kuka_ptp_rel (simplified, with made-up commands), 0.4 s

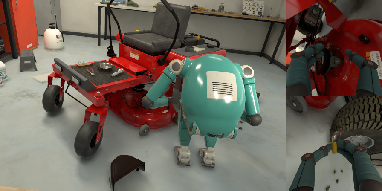R joints 5 15 -5 131 14 -29 15, 431 -188 275, 81 27 -53, 59 -24 77, 8, tips 0 -13 145, 12 12 146, -12 12 146. L joints 24 37 -23 113 -50 -42 110, 518 254 230, 90 6 -43, -34 -50 -79, 55, tips 0 37 145, 12 -35 147, -12 -36 147. Torso joints 7. Base. Camera -1319 473 1189, 89 -1 -45, 3 -99 10

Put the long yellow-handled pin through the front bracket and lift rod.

R: GRIP(0.0)
L: PTP_REL {A1 -0.09, A2 -0.38, A3 0.04, A4 -0.62, A5 -2.71, A6 -0.79, A7 -1.03}
L: GRIP(55.0)
